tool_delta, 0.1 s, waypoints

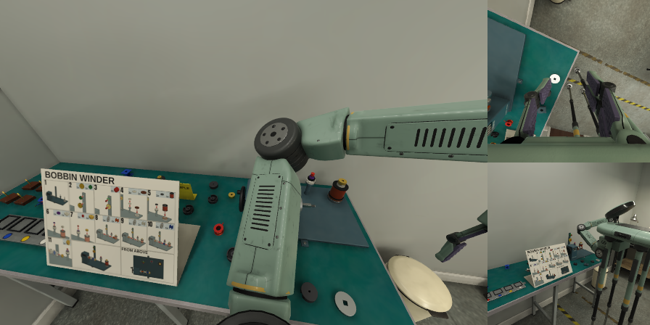R 368 294 103, 2 100 -5, 27 -5 -96, 61. Base. Camera 553, 0 58 81, 100 0 0

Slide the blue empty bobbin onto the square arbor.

R503493513505500496500 B500501500
